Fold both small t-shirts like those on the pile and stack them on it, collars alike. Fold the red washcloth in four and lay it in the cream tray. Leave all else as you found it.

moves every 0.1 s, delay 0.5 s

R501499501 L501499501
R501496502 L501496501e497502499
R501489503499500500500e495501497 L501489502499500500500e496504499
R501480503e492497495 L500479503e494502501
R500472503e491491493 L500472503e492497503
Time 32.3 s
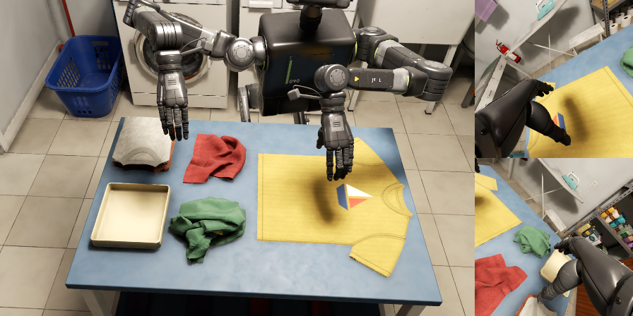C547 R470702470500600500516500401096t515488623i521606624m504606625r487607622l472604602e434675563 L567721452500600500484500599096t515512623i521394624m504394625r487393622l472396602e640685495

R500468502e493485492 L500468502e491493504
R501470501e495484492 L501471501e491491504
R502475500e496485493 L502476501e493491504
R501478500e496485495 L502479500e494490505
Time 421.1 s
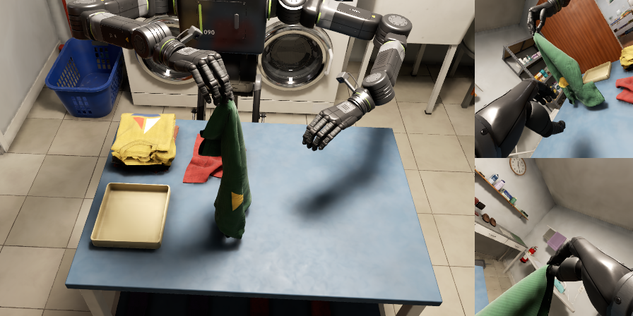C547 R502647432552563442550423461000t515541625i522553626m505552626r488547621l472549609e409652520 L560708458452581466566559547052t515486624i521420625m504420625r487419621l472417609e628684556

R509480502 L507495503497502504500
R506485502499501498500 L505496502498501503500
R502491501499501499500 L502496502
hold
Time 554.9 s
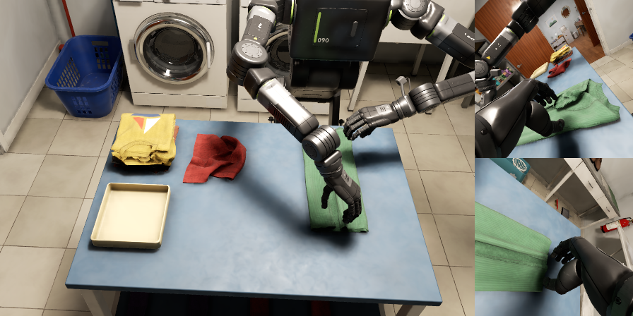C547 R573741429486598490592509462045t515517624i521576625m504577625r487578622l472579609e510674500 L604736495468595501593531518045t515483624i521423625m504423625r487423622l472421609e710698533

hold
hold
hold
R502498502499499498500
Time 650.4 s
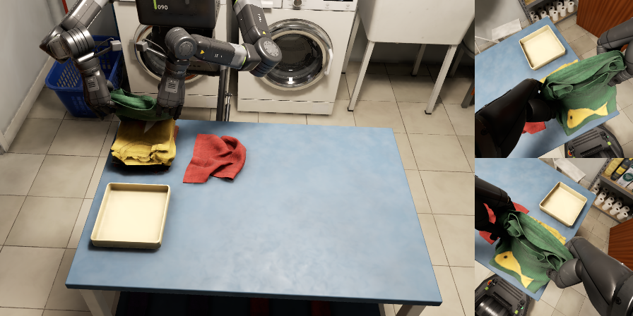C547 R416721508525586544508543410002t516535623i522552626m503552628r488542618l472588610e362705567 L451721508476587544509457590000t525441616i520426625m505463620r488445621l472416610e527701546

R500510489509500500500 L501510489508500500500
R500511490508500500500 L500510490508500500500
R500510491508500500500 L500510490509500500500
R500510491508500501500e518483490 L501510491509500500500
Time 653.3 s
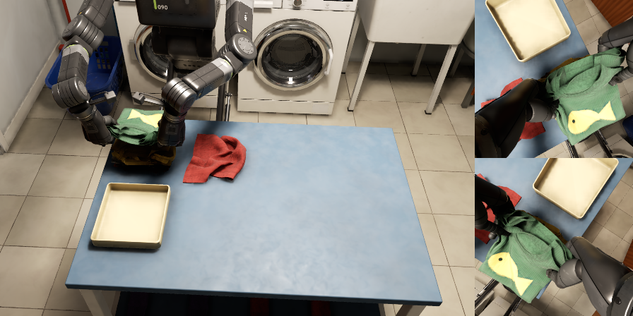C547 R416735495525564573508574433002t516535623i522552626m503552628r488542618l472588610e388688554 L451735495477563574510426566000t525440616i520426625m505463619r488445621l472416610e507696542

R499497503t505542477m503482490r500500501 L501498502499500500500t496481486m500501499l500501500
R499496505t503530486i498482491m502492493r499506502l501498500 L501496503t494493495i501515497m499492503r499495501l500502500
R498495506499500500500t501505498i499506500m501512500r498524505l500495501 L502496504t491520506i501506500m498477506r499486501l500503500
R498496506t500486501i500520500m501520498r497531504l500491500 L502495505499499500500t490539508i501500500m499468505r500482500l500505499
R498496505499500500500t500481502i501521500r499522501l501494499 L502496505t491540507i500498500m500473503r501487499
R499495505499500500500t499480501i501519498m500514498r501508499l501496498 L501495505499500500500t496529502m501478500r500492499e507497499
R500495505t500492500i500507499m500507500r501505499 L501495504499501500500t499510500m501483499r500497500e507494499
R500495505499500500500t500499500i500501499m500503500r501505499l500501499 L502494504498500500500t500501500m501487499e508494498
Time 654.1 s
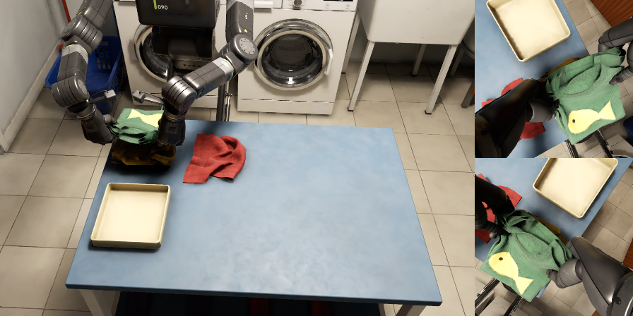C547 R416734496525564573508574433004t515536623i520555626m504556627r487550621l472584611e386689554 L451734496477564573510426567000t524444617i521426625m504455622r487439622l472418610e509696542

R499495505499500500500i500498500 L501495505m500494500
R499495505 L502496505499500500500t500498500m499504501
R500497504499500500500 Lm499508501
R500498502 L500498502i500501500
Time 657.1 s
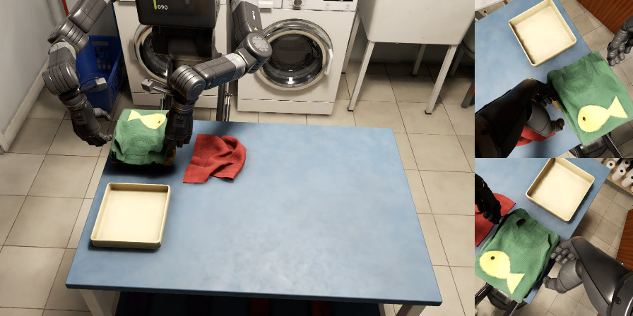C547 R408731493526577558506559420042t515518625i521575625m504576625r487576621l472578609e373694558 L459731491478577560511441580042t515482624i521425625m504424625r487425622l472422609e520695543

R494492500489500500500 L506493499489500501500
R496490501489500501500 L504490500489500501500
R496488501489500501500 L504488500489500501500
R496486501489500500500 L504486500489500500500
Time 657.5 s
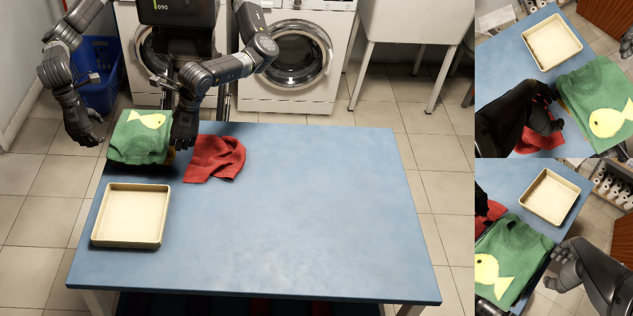C547 R404730490526584548505548413042t515518625i521575625m504576625r487576621l472578609e366696562 L463730488478584550513451586042t515482624i521425625m504424625r487425622l472422609e526696544

R497484501490500500500 L504485501490500500500
R498483502491500500500e488497506 L503483502491500500500
R498482502492500500500 L502482502492500501500
R499484502494500500500 L502484502493500501500
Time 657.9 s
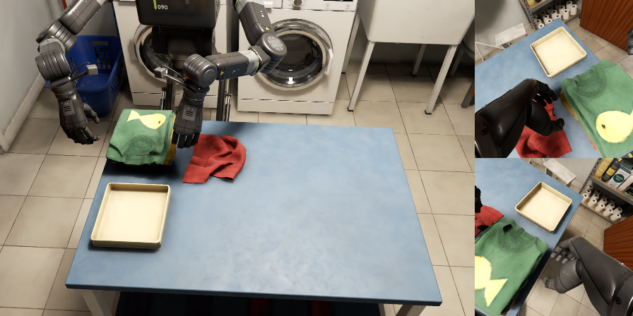C547 R402727490525590535504535406042t515518625i521575625m504576625r487576621l472578609e360699565 L465727487477590537513465593042t515482624i521425625m504424625r487425622l472422609e532697546

R500487501495500500500 L501487501495500500500
R500490501 L500490501497500500500
R500493501498500500500 L500492501498500500500
R500495501
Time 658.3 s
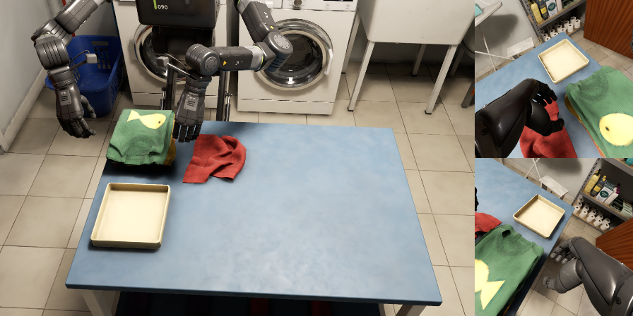C547 R400721489525594522504522402042t515518625i521575625m504576625r487576621l472578609e355699568 L466721486477594524513478597042t515482624i521425625m504424625r487425622l472422609e537697547

R500497501499500500500
hold
hold
hold
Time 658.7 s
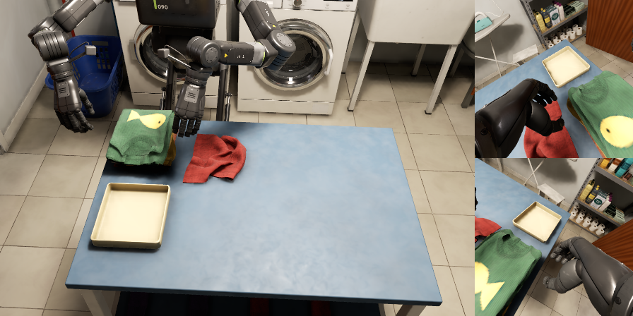C547 R400717489525595519504518402042t515518625i521575625m504576625r487576621l472578609e354698569 L466718486477595521513482598042t515482624i521425625m504424625r487425622l472422609e538696547

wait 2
B500506498
B499515495
B499527491
B499537487
B499547484
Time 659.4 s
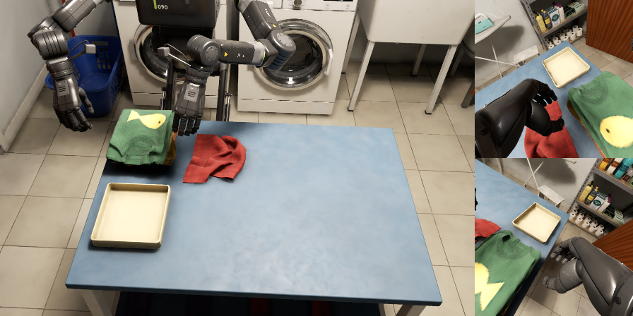C547 R400717489525595518504517402042t515518625i521575625m504576625r487576621l472578609e354698569 L466717486477595520513482598042t515482624i521425625m504424625r487425622l472422609e538696547

L503499500 B499554482
R501499501 B499560480
B498563478
B498564478
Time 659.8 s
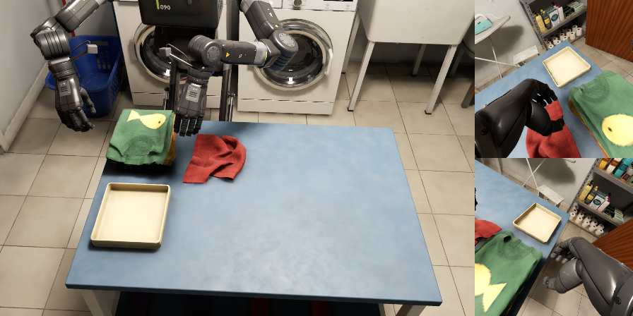C547 R404717490526595517503517402042t515518625i521575625m504576625r487576621l472578609e362698571 L470717486478595521515482597042t515482624i521425625m504424625r487425622l472422609e546696545

B499564478
B499562479
B499559480
B499552482
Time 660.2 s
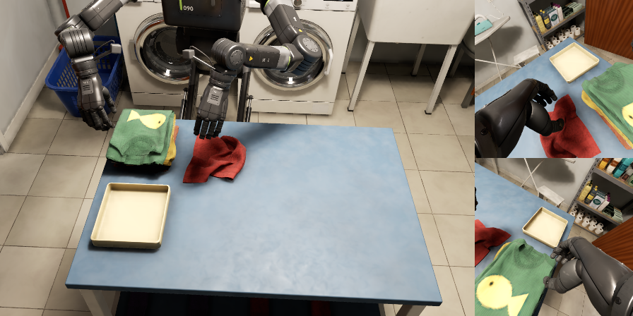C547 R421717490526595516497517402042t515518625i521575625m504576625r487576621l472578609e383698574 L486717482478595522520482596042t515482624i521425625m504424625r487425622l472422609e565696537

B499545484
B499536487
B499525492
B499514495
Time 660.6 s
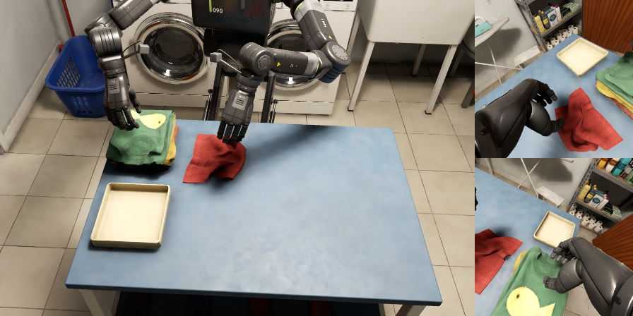C547 R441717490527595514490517402042t515518625i521575625m504576625r487576621l472578609e405698576 L505717477480595524527482595042t515482624i521425625m504424625r487425622l472422609e584696528

hold
hold
hold
hold
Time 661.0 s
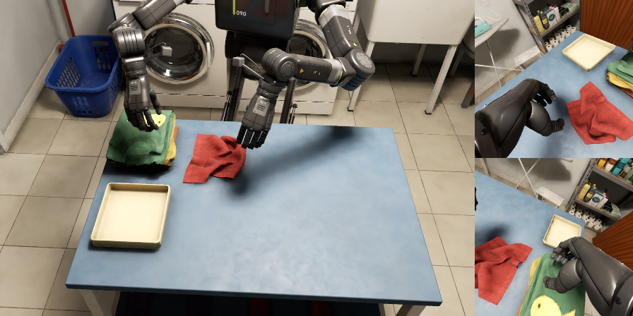C547 R451717489528595513486517402042t515518625i521575625m504576625r487576621l472578609e419698576 L515717474481595524531482594042t515482624i521425625m504424625r487425622l472422609e596695521

hold
hold
hold
hold
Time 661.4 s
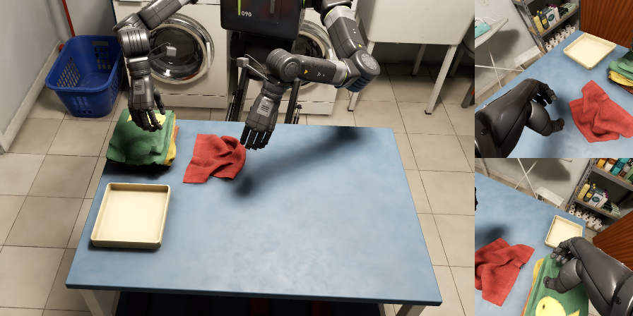C547 R450717489528595513486517403042t515518625i521575625m504576625r487576621l472578609e420698576 L514717474481595524531482593042t515482624i521425625m504424625r487425622l472422609e597695521

hold
R503499504499498501500 L499499500499501500500
R508499507499496501500 L497500499499503500500
R512499510498494502500 L494500498499504500500
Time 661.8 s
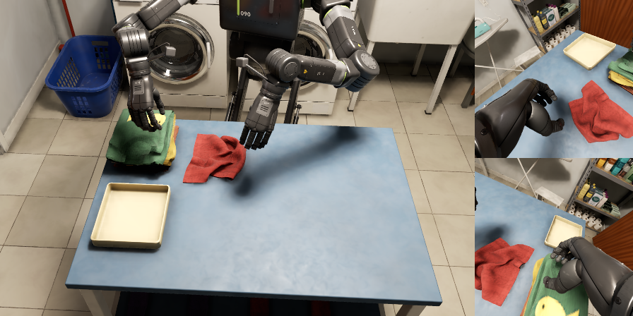C547 R451717489528595513486517403042t515518625i521575625m504576625r487576621l472578609e420698576 L515717474481595524531482593042t515482624i521425625m504424625r487425622l472422609e597696521

R516499513498491502500 L492501497498506500500
R519499516497489503500 L489502496497507500500
R522500519497487504500 L487504496497509499500
R523501519497486504500 L485505496497509499500
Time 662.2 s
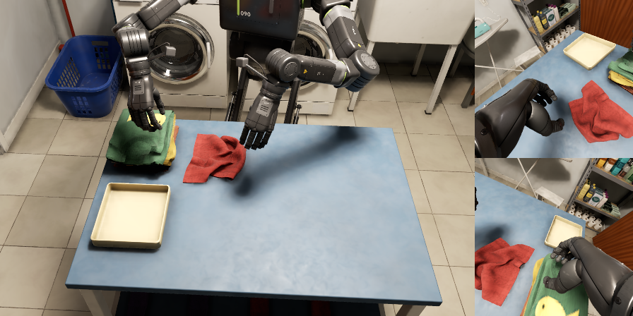C547 R452717490527595513488516402042t515518625i521575625m504576625r487576621l472578609e420699577 L514717474481595524532483593042t515482624i521425625m504424625r487425622l472422609e597696521

R523502519497485504500 L485506496496509499500
R522502517496485504500 L485508497496509500500
R521503516496485504500 L485508498496510500500
R519503515496485504500 L484509498497510500500
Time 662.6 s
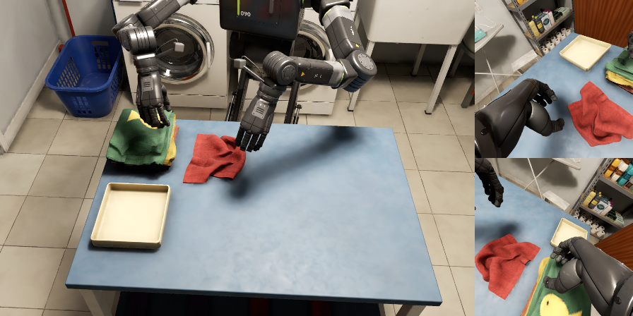C547 R458717494522597513499513401042t515518625i521575625m504576625r487576621l472578609e419701579 L511718472483596523539485591042t515482624i521425625m504424625r487425622l472422609e593696520

R518503514497486504500 L484509499497509500500
R517503513497486504500 L483510500497509500500
R516505512497486504500 L483511501496509499500
R515506511496487503500 L483512501496509499500
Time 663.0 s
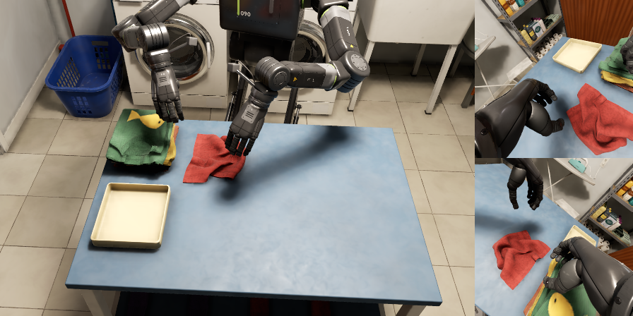C547 R467719502513598511520508402042t515518625i521575625m504576625r487576621l472578609e418703580 L504722470488597520552489585042t515482624i521425625m504424625r487425622l472422609e588696520

R513509510496488503500 L483512502496509500500
R512512509497490502500 L482514503497509501500
R512517509497491502500 L481515503497509501500
R511522508497491502500 L481518503497509500500
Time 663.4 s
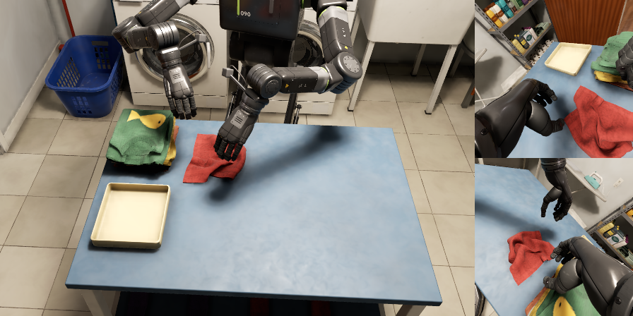C547 R472720506507599509536506407042t515518625i521575625m504576625r487576621l472578609e418704581 L499725469490598518561492579042t515482624i521425625m504424625r487425622l472422609e583697520

R510526508496491502500 L481518504497509500500
R509529507496491502500 L480520505497509501500
R509531506496491502500 L480520505497509501500
R508529505497492502500 L482519506497508500500
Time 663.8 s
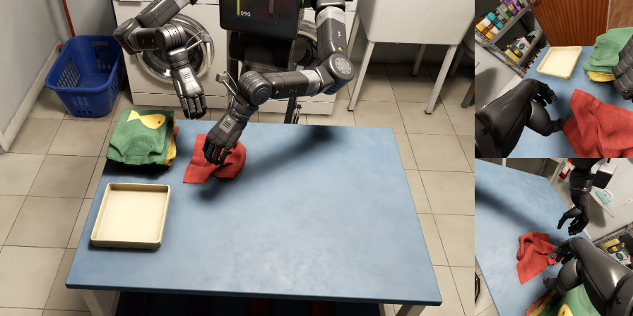C547 R477724509502600505550504413042t515518625i521575625m504576625r487576621l472578609e418708583 L492731470492599515570495571042t515482624i521425625m504424625r487425622l472422609e577699521

R505525504498493502500 L485516505497507500500
R504519503498495501500 L489512504498505500500
R503514502498496501500 L492509503498504501500
R502507501 L496504502
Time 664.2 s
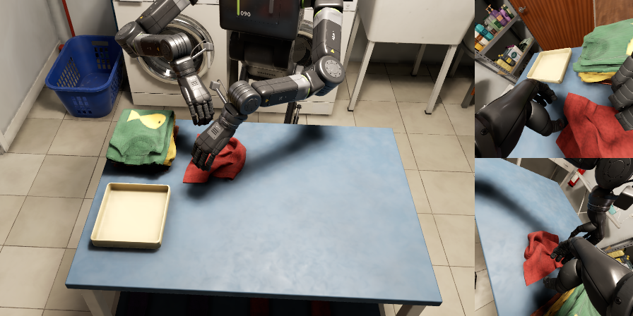C547 R481735512499600500560501420042t515518625i521575625m504576625r487576621l472578609e419713587 L484739471494599512579498562042t515482624i521425625m504424625r487425622l472422609e570702522

hold
L501499501500500500500
hold
hold
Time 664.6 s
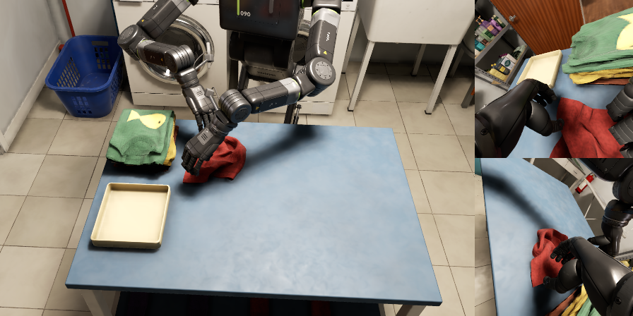C547 R483745513497600497567500426042t515518625i521575625m504576625r487576621l472578609e419717589 L478745472495599509584499554042t515482624i521425625m504424625r487425622l472422609e566704524

R500499501500501500500t500503500m500499500r500498500l500498500 L500498501500498500500r500502500l500502500
R500499500500503500500t500510499i500496500m500497500 L500498501500495500500t501491499i500504500m500502500
R499500500501505499500t500503500i500499500m500499500 L499499501500492500500t500499500i500501500
R499500501501506499500t500499500i500499500m500499500 L499501501500490500500t501493500i500504500m500502500
R498501501501508499500 L498502502499487500500t501484496i500509498m500505499e500500500
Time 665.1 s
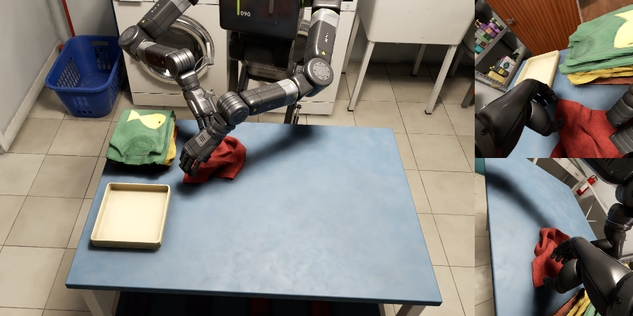C547 R483746513496600496568500426042t515518625i521575625m504576625r487576621l472578609e419717589 L477746473494599509584500554042t515482624i521425625m504424625r487425622l472422609e565704524

R497502501500509499500 L497503502499485500500t500502500i500499500m500501500
R497504500500510499500 L497503502499484500500
R498506500500510499500 L497505502500484500500t499511502m500498501
R499507500501510499500 L498506503500484499500
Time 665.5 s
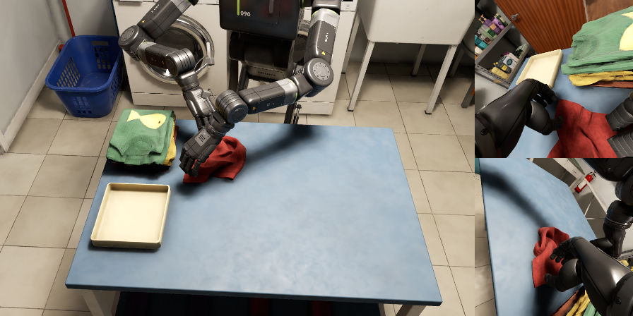C547 R482747513497600498563500422036t515522624i521573625m504574625r487574621l472576609e419718590 L477747473494599508578500563033t515476624i521429625m504427625r487426622l472424609e566705524

R499507500501510499500 L499508502500483499500
R499508500501510499500 L499508502499483500500
R499509500501509499500 L498509502499484500500
R500510500501507499500e501504502 L498510503500489500500
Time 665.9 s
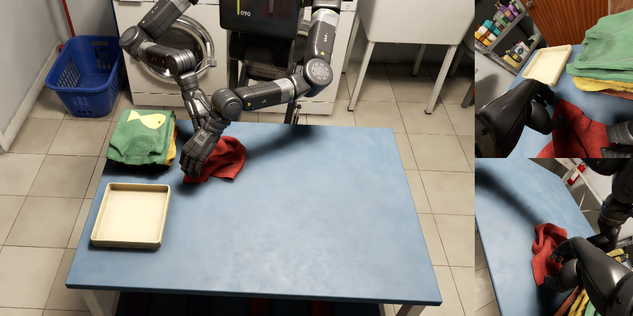C547 R481749513498600498552499414037t515521624i521573625m504573625r487574621l472576609e420719591 L475748473492600506563500578037t515479624i521427625m504427625r487426622l472424609e565706525

R500511499 L498511502500494499500
R500512499 L499511502
R500511499 L499511502
R501509499 L501509502
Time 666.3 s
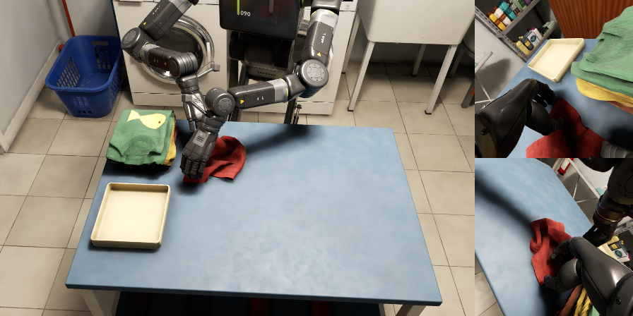C547 R480752512500600500542500409037t515521624i521573625m504573625r487574621l472576609e421722593 L474752473492600504546500589038t515479624i521427625m504427625r487426622l472424609e562708526

R501506499 L501507501
R501503500
hold
hold
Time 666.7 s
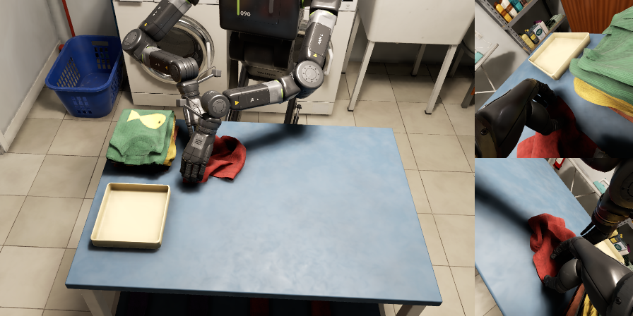C547 R480756512500600500539500408037t515521624i521573625m504573625r487574621l472576609e421723593 L473756474493600504542500591038t515479624i521427625m504427625r487426622l472424609e560710528

Rt500505500i500496500m500495500r500496500l500494500 Lt500495500i500504500m500504500r500505500l500506500
R501501500
Rt500505500i500496500m500495500r500496500l500495500 Li500504500m500504500r500505500l500506500
Rt500505500i500496500m500495500r500496500l500495500 L502502502t500496500i500504500m500504500r500505500l501505500
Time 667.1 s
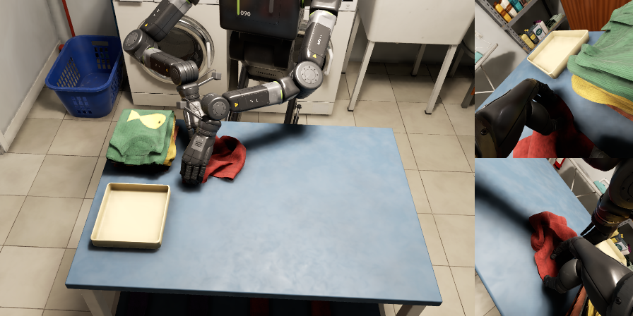C547 R480758512500600500539500408037t515521624i521573625m504573625r487574621l472576609e421724594 L473758474492600503542500591038t515480624i521427625m504427625r487426622l472424609e560710528

Rt500505500i500496500m500495500r500496500l500495500 Lt500496500i500504500r500505500l501505500
Rt500505500i500496500m500495500r500496500l500495500 Lt500496500i500504500m500504501r500505500l500505500
Rt500505500i500496500m500495500r500496500l500495500 Lt500496500i500504500m500503501r500505500l500504500
Rt500505500i500496500m500495500r500496500l500495500 Lt500496500i500504500m500504500r500505500l500504500
Rt500505500i500496500m500495500r500496500l500495500 Lt500495500i500504500m500505500r500505500l500504500
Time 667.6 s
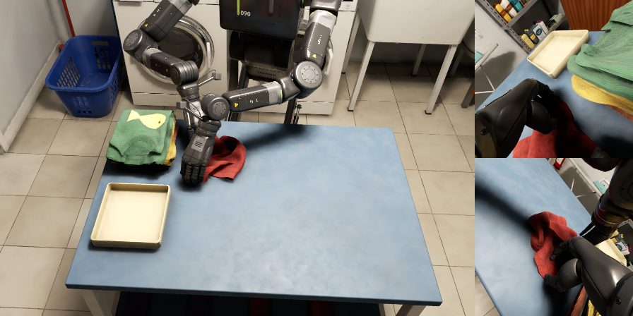C547 R480758511500600500539500408028t515525625i521569625m504568625r487570621l472570609e422724594 L473758474492600503542500591030t515476624i521431625m504431625r488432622l472431609e559710528

Rt500506500i500496500m500495500r500496500l501495500 Lt500495500i500505500r500506500l500504500
Rt500506500i500496500m500495500r500496500l501495500 Lt500495500i500505500m500504501r500506500l500504500
Rt500506500i500496501m500495500r500496500l500495500 Lt500494500i500505500m500504501r500506500l500504500
Rt500506500i500496501m500495500r500496500l500495500 Lt500494500i500505500m500504501r500506500l500504500
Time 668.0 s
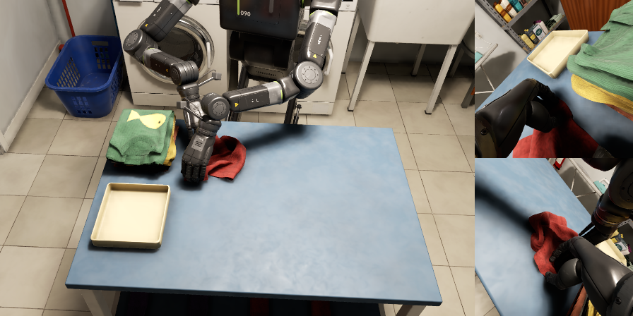C547 R480758511500600500539500408016t515531625i521563625m504561625r487564621l472562609e422724593 L473758474492600503542500591021t515472624i521436625m504436625r487439622l472437609e560710528

Rt500507499i500494500m500494500r500496500l500495500 Lt500493500i500506500m500505500r500506500l500505500
Rt500509499i500492499m500493499r500495500l500495500 Lt499497499i500506500m500506500r500506499l500505500
Rt500505499i500491499m500495499r500495500l500496500 Li500507499m500506500l500505500
Rt501513496m501495498r500494500 Li500508498m500506499l501504500
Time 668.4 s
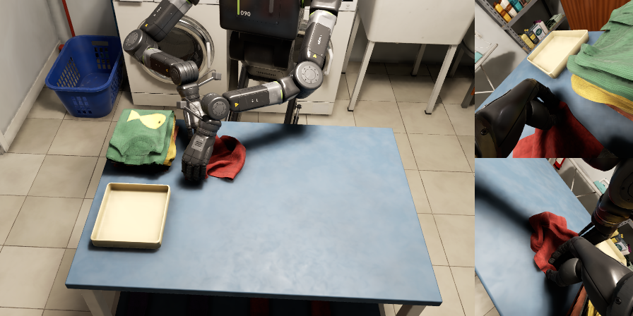C547 R480758511500600500539500408007t515536625i521559625m504557626r487559621l473557609e422724593 L473758474492600503542500591013t515469625i521441626m504441625r487445622l472442609e560710528

Rt503532486i498483493m501489495r500494500 Li500508498m500506499
Rt506548474i497475488m501485492 Lt500486496i500507497m500502498
Rt507552468i498472485m501484491 Lt502468487i499516493m501506496
Lt505453476i497524488m501511494
